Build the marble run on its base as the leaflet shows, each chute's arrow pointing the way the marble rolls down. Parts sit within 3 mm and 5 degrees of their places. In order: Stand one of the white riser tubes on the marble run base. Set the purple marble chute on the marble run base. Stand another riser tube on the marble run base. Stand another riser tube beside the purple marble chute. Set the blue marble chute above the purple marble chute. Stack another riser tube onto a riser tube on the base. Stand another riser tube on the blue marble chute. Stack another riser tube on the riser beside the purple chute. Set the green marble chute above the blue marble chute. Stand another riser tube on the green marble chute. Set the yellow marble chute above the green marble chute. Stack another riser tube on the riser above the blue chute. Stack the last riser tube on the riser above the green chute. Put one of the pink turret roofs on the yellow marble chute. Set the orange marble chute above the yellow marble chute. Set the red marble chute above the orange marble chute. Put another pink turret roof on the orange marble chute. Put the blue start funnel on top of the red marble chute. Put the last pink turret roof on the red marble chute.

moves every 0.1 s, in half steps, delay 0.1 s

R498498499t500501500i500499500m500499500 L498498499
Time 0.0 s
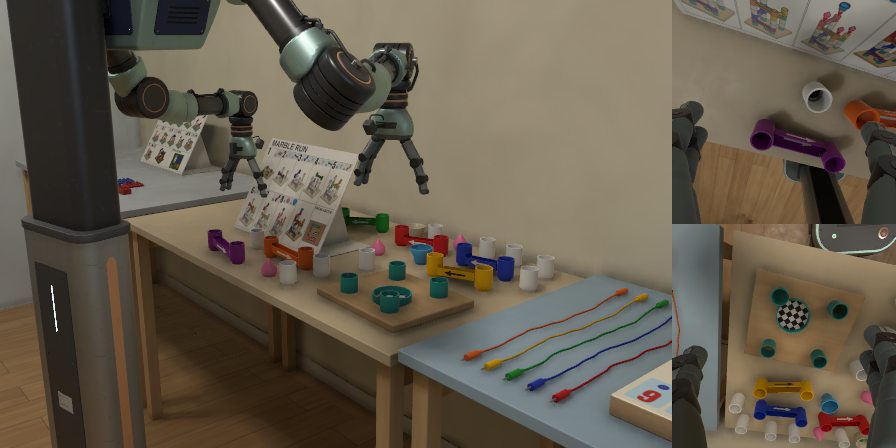C515 R524568588500600500421500562126t500425646i512574647m488574647e495517514 L432599719500600500579500438126t500575645i512426647m488426647e383531657

R493502505500506503500t500509500i500491500m500491500
R488510518501518506500t500512500i500488500m500488500
R475528539502540510500t500511500i500489500m500489500
R462546562504562517500t500508499i500490499m500490499
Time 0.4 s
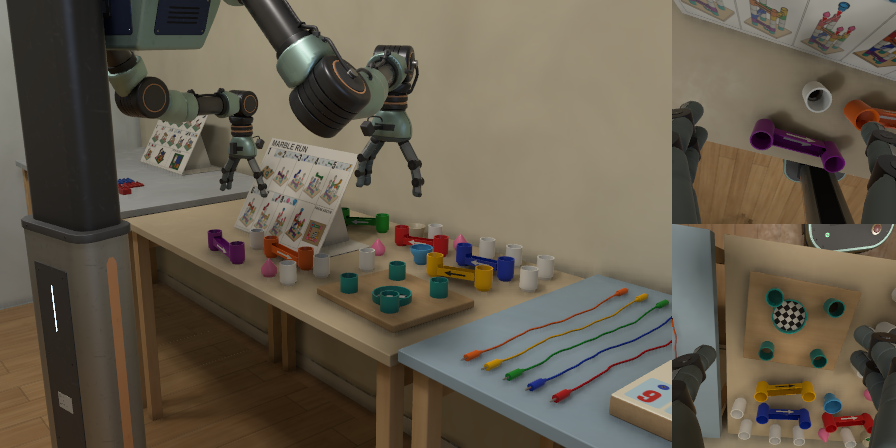C515 R521571592496600501431496572109t500436646i512562647m488562647e491523520 L432599719500600500579500438126t500575645i512426647m488426647e383531657

R452558580505580522500t500507500i500489500m500489500
R447562589505588525500t500506500i500489500m500489500
R442566592506592528500t500506500i500488500m500488500
R442568592506594528500t500507500i500489500m500489500
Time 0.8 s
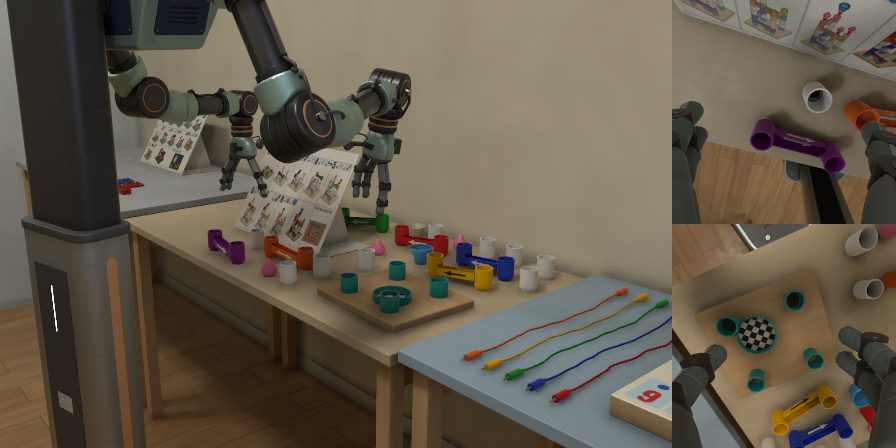C515 R511584610481598511486486598088t500444646i512550647m488550647e477536538 L432599719500600500579500438126t500575645i512426647m488426647e383531657

R445568589506594528500t500508500i500489500m500489500
R446566588507594526500t500508500i500495500m500495500
R443566588507594526500t500509500i500495500m500495500
R442568589507596526500t500509500i500496500m500496500
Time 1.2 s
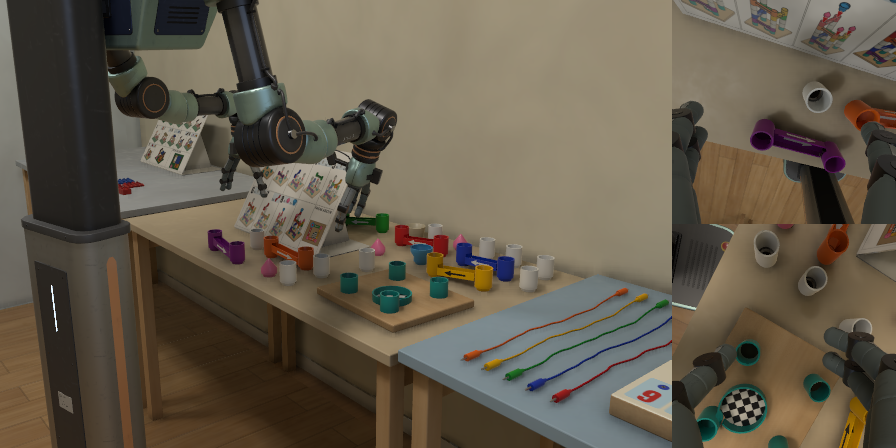C515 R499598629476593530552486584070t500453646i512541647m488541647e464540549 L432599719500600500579500438126t500575645i512426647m488426647e383531657

R442568589507592526500t500509500
R446566585505588525500t500504499i500493499m500493499
R456556570505572519500t500503500i500499500m500499500
R470544545504550514500t500506499i500495499m500495499 L498498499
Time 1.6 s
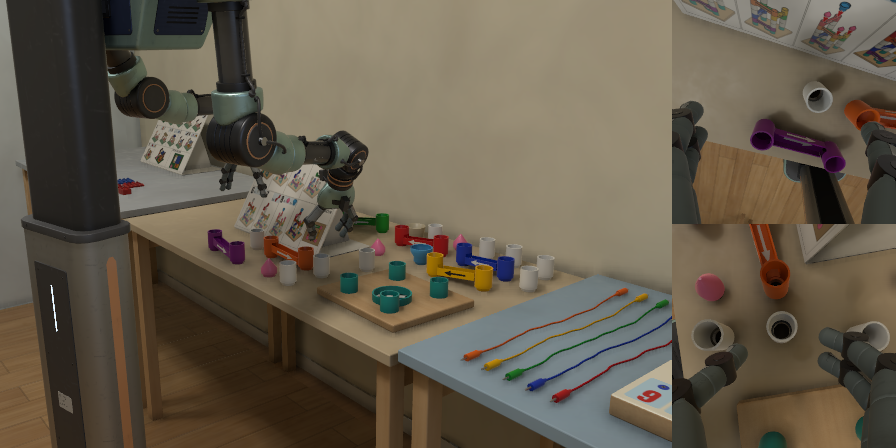C515 R489612647483588545592497539057t500461645i512535646m488535646e452541559 L432599719500600500579500438126t500575645i512426647m488426647e383531657

R484530523502528507500t500501500i500502500m500502500
hold
hold
hold
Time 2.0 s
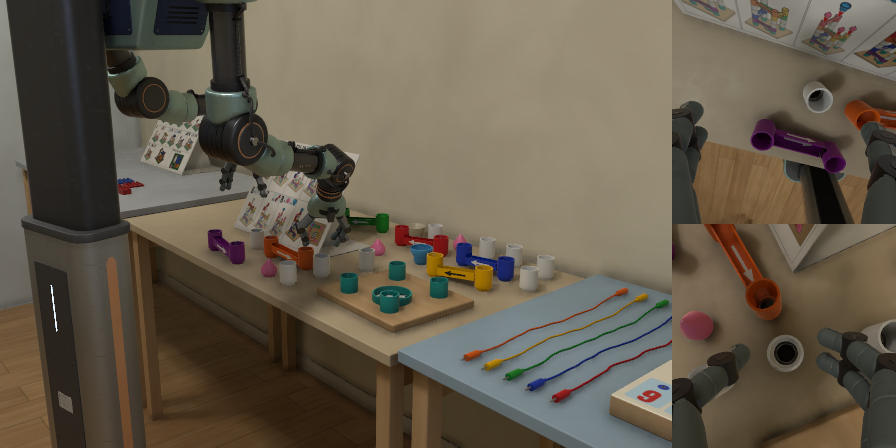C515 R487616650486587548596500528057t500462645i512536646m488536646e450541561 L432599719500600500579500438126t500575645i512426647m488426647e383531657

hold
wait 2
R500496497
hold
hold
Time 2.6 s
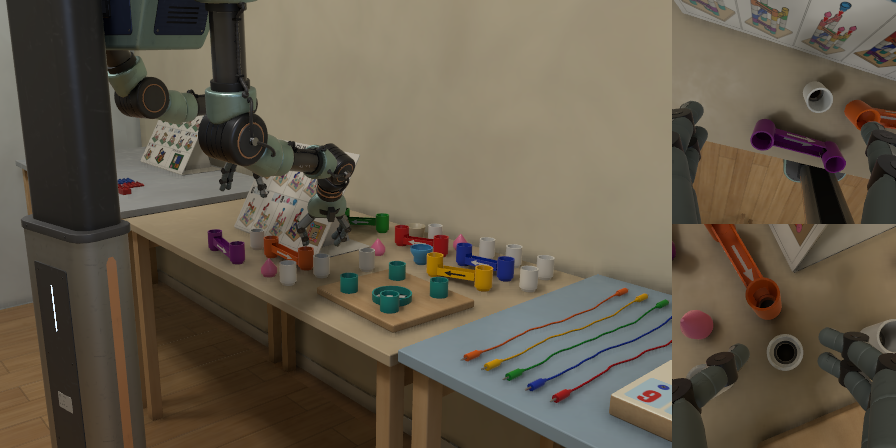C515 R487615650486587548596500528057t500462645i512537646m488537646e450541561 L432599719500600500579500438126t500575645i512426647m488426647e383531657

R497502497t500501500i500499500m500499500
R497516497t500505500i500495500m500495500
R497534497502502501500
R500550497t500505500i500495500m500495500
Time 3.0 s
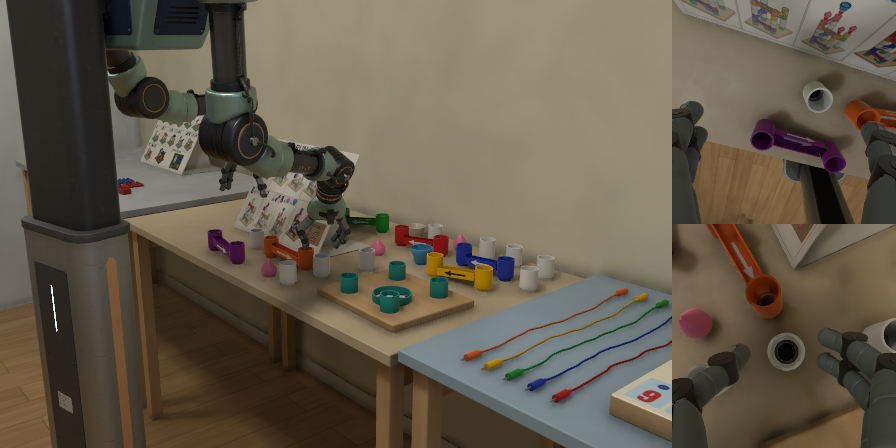C515 R487619650486587548596500527051t500465645i512534646m488534646e450541561 L432599719500600500579500438126t500575645i512426647m488426647e383531657

R500556497t500505500i500495500m500495500
R500546497t500505500i500495500m500495500
R500532497t500505500i500495500m500495500
R500514497t500505500i500495500m500495500
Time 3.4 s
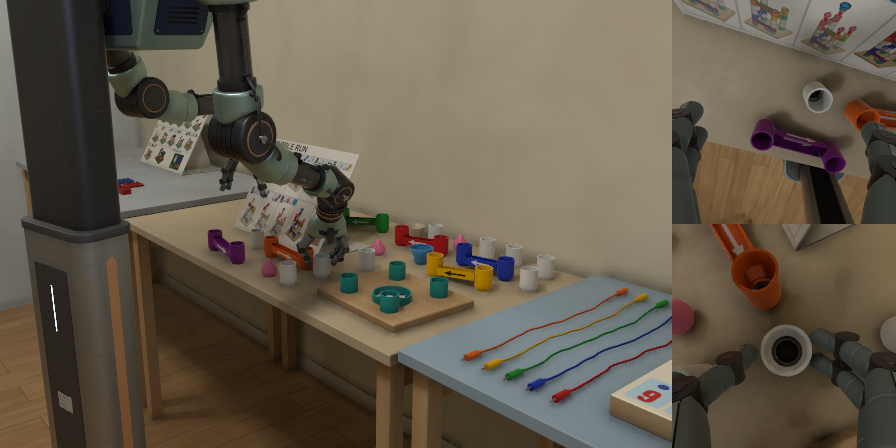C515 R487629650486586548596500527040t500471645i512528646m488528646e454540564 L432599719500600500579500438126t500575645i512426647m488426647e383531657

Rt500505500i500495500m500495500
Rt500505500i500495500m500495500
Rt500499500i500501500m500499500
Rt500504498i500497499m500497499
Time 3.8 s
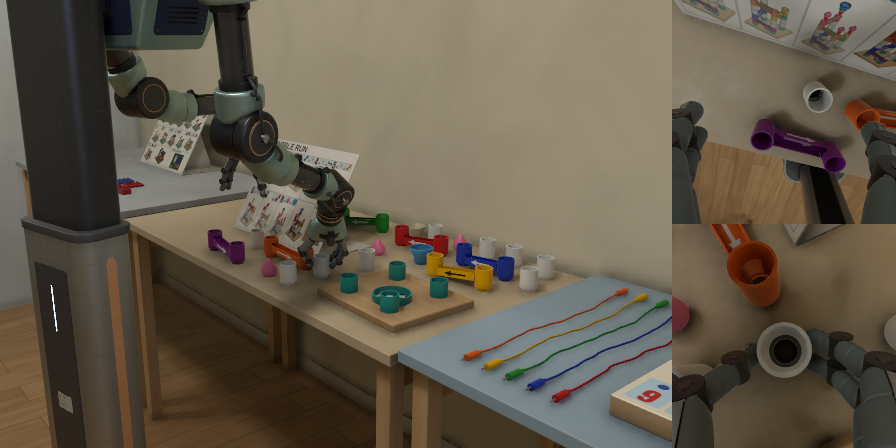C515 R487629649486586548596500527034t500473646i512525647m488525647e454540564 L432599719500600500579500438126t500575645i512426647m488426647e383531657

Rt500509497i500494498m500494498
Rt500513496i500491498m500492498 L498498499500502500500t500496500i500504500m500504500
R500486500i500491498m500492498 L496502492500514500500t500488500i500512500m500512500
R503472497m500491498 L493508484500530500500t500488500i500512500m500512500
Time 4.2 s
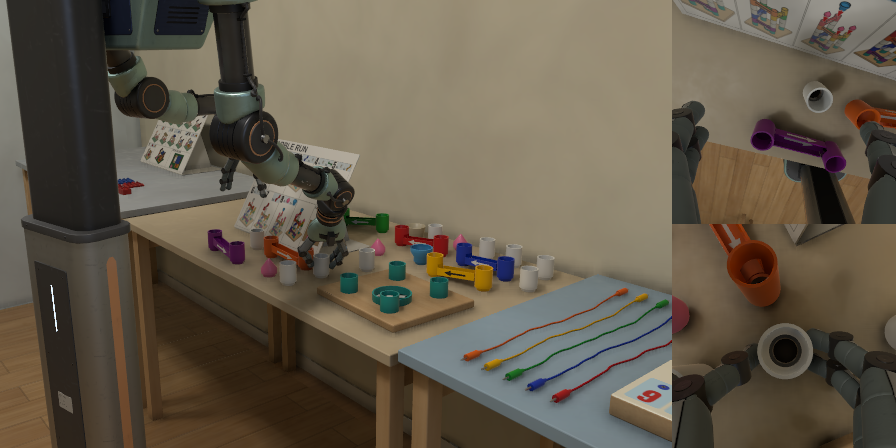C515 R487629650486586548596500527032t500475645i512525646m488524646e454540564 L432599719500600500576500436123t500570646i512431647m488431647e383531657

R513460490i500491498 L489518470500554500500t500490500i500511500m500511500
R529454480 L485524462501574498500t500493500i500511500m500511500
R556456463 L483528455500586500500t500494500i500511500m500511500
R580460450 L483530455500592500500t500494500i500511500m500511500
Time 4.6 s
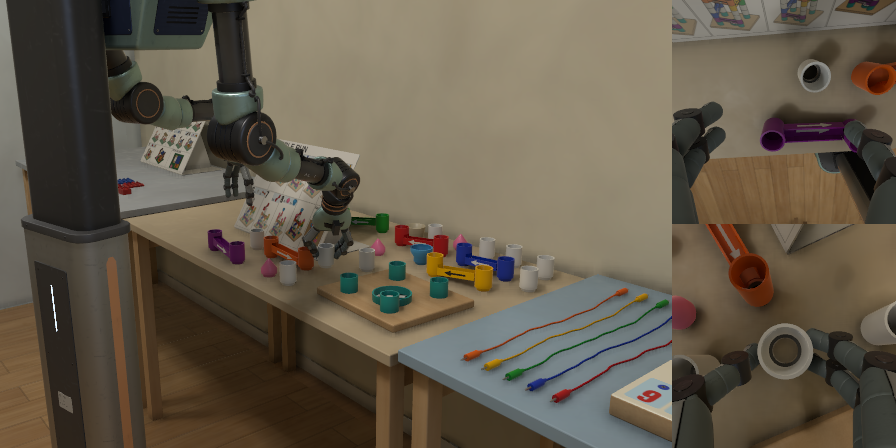C515 R493620646486587548596500527032t500475645i512525646m488524646e456541559 L429604712500600500538500407096t500559646i512445647m488445647e380534650

R598464441 L483532452500596500500t500494500i500511500m500511500
R602464439 L483532452500596500500t500493500i500511500m500511500
R602466436 L483532452500596500500t500492500i500511500m500511500
R602466436 L481532453500596500500t500491500i500512500m500512500
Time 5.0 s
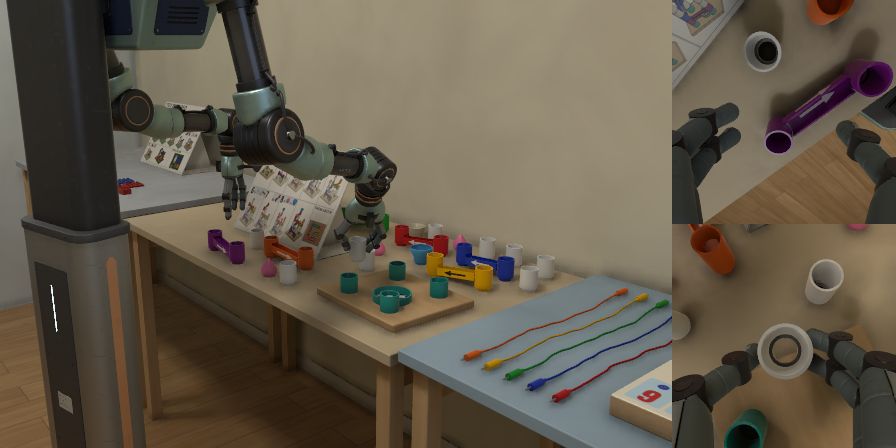C515 R514613633486586548596500527032t500475645i512525646m488524646e471539548 L426611702500600500471500404076t500551646i512458647m488458647e376538641

R598466438 L480530455500592500500t500491500i500510500m500510500
R587470445 L483526460500584500500t500491500i500505500m500505500
R566476458498498499500 L487520469500564500500t500492500i500503500m500503500
R545484470 L489516478500546500500t500490500
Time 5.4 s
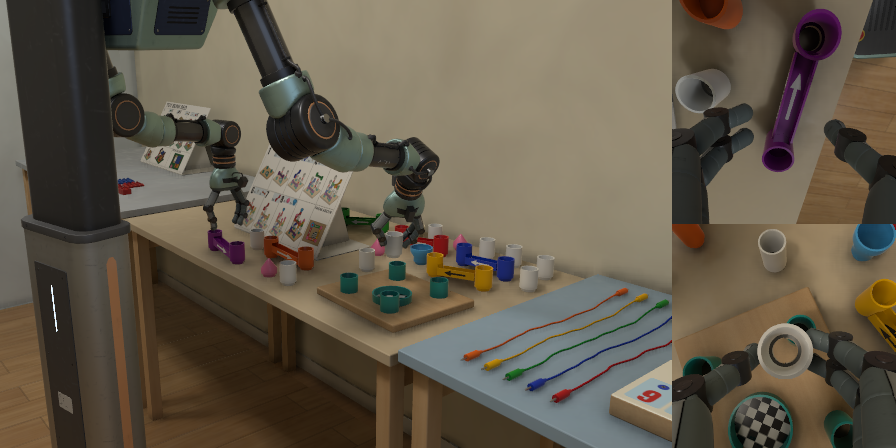C515 R532608622486587548596500528032t500475645i512525646m488524646e485534542 L422617694500600500422500437057t500541646i512466647m488466647e373539634

R520490488 L495506491498522499500t500495499i500506499m500506499
L495502496498508499500i500501500m500501500
Lt500495499i500504499m500504499
Lt500498500i500498500m500498500
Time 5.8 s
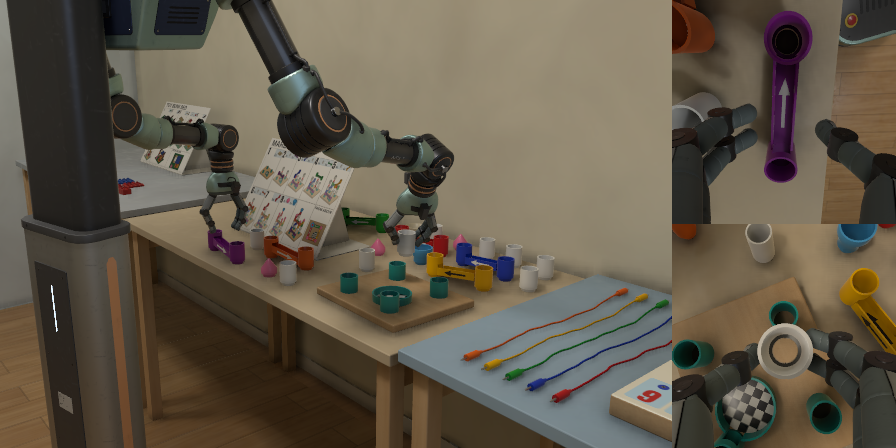C515 R535607620486587548596500528032t500475645i512525646m488524646e487533541 L422618693500600500416500445048t500535645i512470647m488470647e373540633

hold
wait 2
R496498499 L497496500
hold
hold
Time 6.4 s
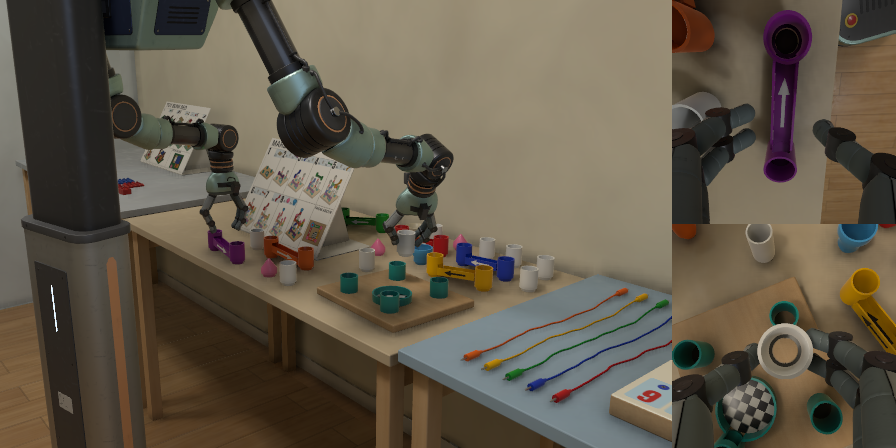C515 R535607620486587548596500528032t500475645i512525646m488524646e486533541 L422618693500600500417500445048t500533645i512468646m488468646e372540633

hold
R493504515
R489510532
R485516550500500497500
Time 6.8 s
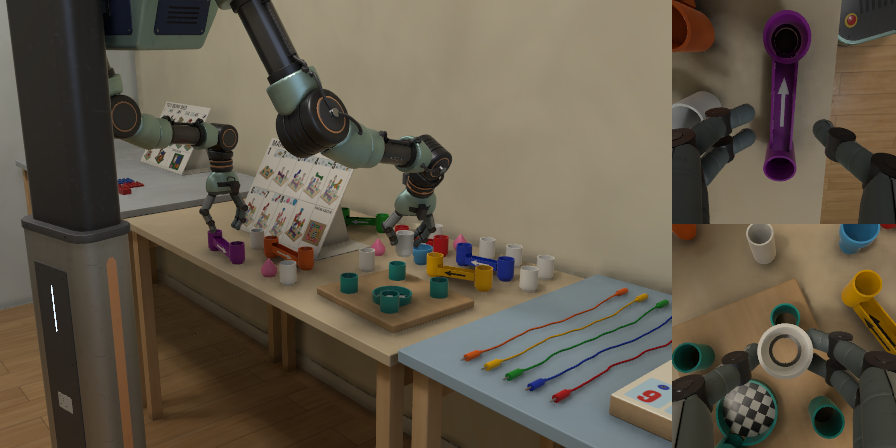C515 R534608623486587548596500528032t500475645i512525646m488524646e486533544 L422618693500600500417500445048t500533645i512468646m488468646e372540633

R484520554
R487526541
R491528524498500499500
R495524506
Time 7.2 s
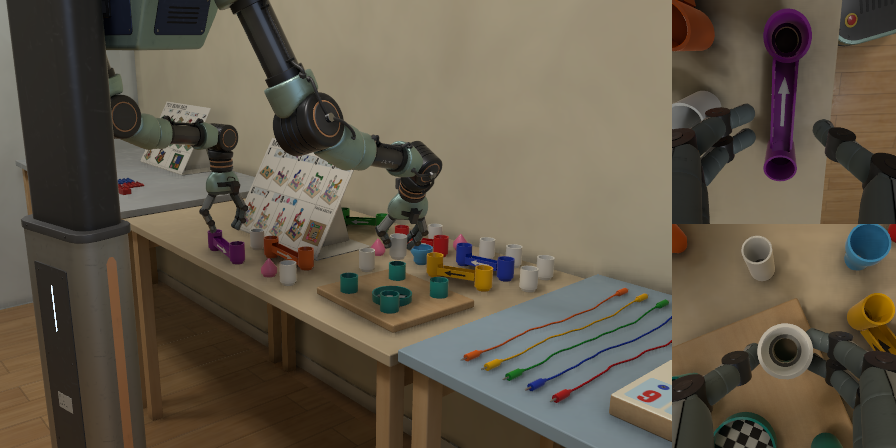C515 R531614632487587547596499528032t500475645i512525646m488524646e484535554 L422618693500600500417500445048t500533645i512468646m488468646e372540633

R497518500
R500514497
R498512499
R498508499
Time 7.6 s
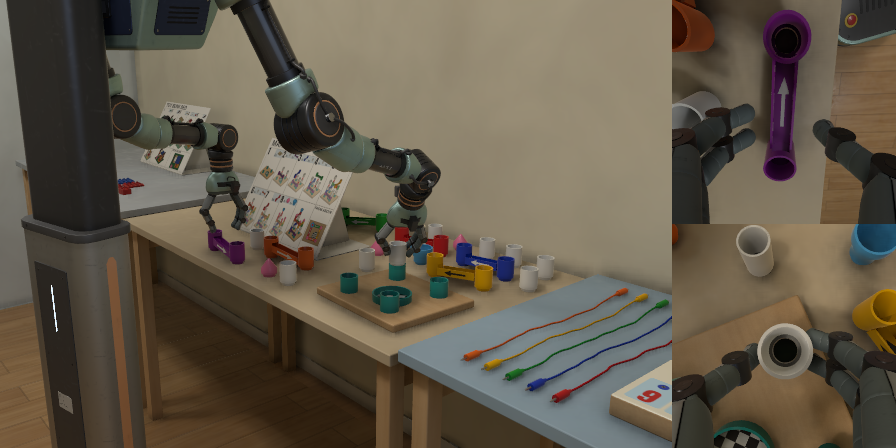C515 R531617632487587547596499528032t500475645i512525646m488524646e484534556 L422618693500600500417500445048t500533645i512468646m488468646e372540633

hold
hold
Rt500508498i500493498m500493498 L497514500t500496500i500504500m500504500
R498498499t500503499i500498499m500498499 L499534502t500495500i500505500m500505500
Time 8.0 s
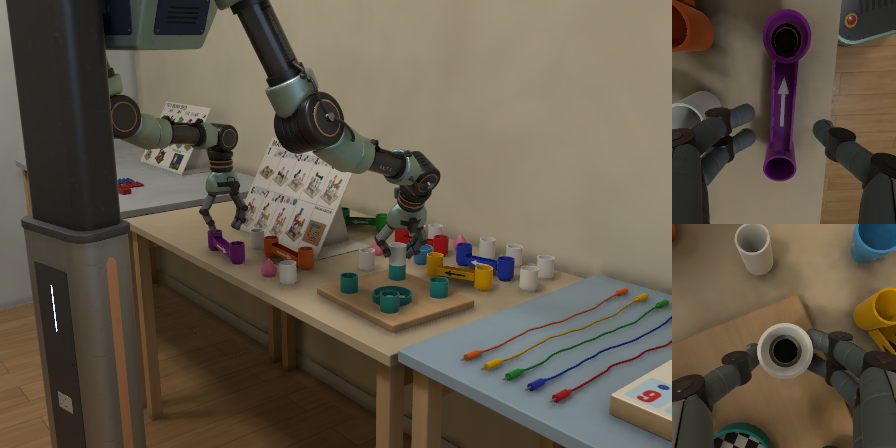C515 R531618632487587547596499528032t500475645i512525646m488524646e484534556 L422619693500600500417500445047t500533645i512468646m488468646e373539634

R498496499t500499500i500501500m500501500 L499550502
R497492500t500498500i500502500m500502500 L498556499t500495500i500505500m500505500
R497484500t500497500i500503500m500503500 L498546499t500495500i500505500m500505500
R497472500500502500500t500496500i500504500m500504500 L498532499t500495500i500505500m500505500
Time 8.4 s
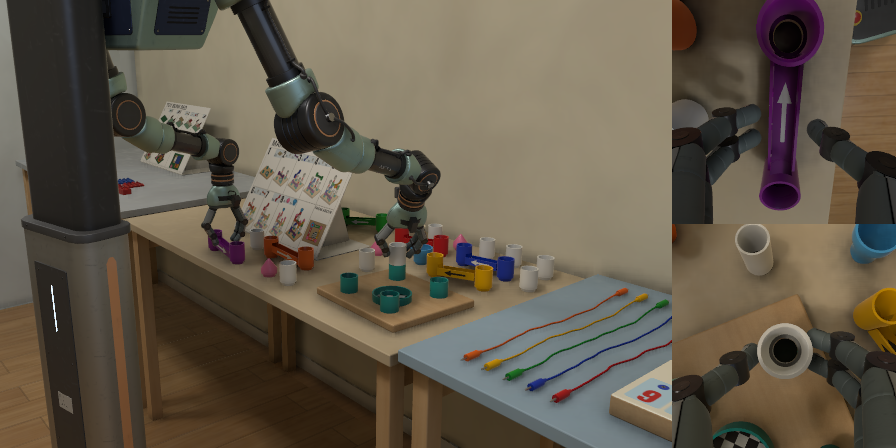C515 R531616632487587547596499528037t500473645i512527646m488526646e484535556 L422630693500600499417499445035t500526645i512475646m488475646e375539638

R492456506500506500500t500489500i500510500m500511500 L498514499t500495500i500505500m500505500
R486450520500510500500t500491500 Lt500495500i500505500m500505500
R470462545502524501500 Lt500495500i500505500m500505500
R453480573502538501500m500503500 L498500499t500495500i500505500m500505500
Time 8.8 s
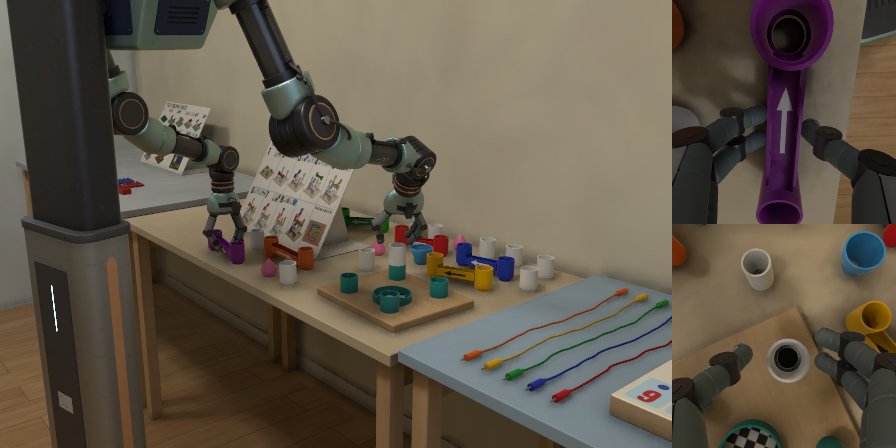C515 R529608637491587548598499519055t500463645i512536646m488536646e480536554 L422632693500600500417500445025t500521646i512479647m488479647e375538639

R438494597503550500500 Lt500498499i500501499m500501499
R435502604503554500500 Lt500493497i500504498m500504498
R444514586502546501500 Lt500489495i500507497m500507497
R458524564502534501500 Lt500488496i500509498m500509498
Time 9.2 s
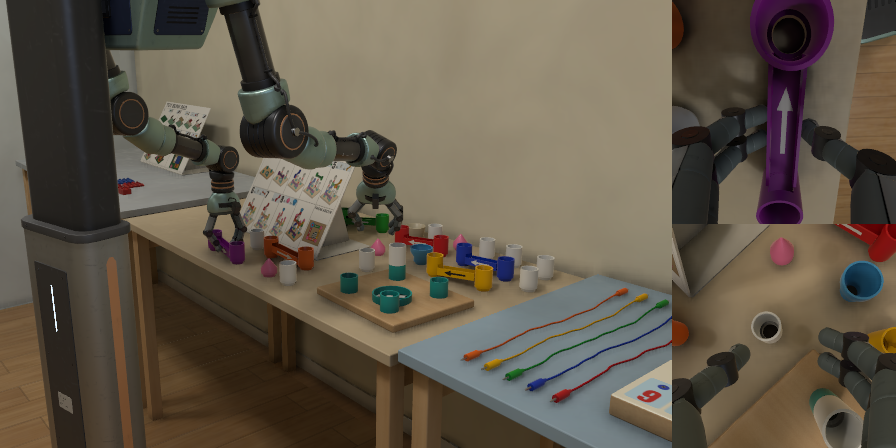C515 R517609656508587549599500484056t500463645i512536646m488537646e465539567 L422632693500600500417500445023t500520645i512480646m488480646e375538639

R479534535501520498500 Lm500509498
R491536514
R497524500500502500500 Li500508497
hold
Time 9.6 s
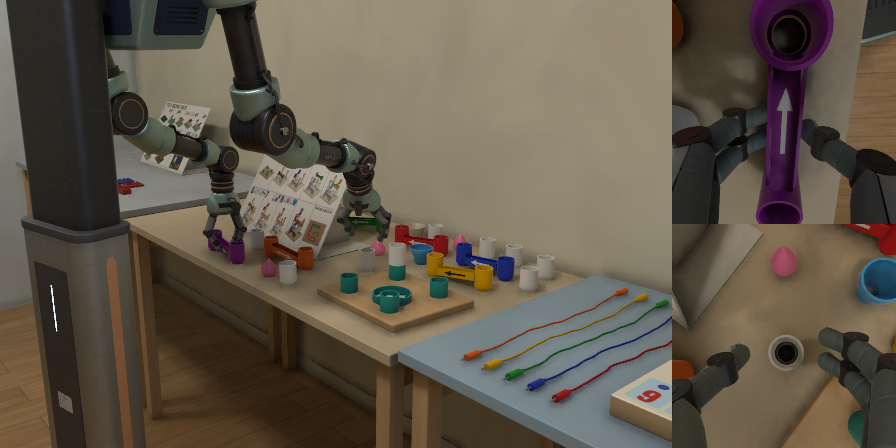C515 R514616661512586549597500476056t500463645i512536646m488537646e462538572 L422632693500600500417500445022t500520645i512481646m488481646e375538639

hold
hold
L498498499
hold
R503498497
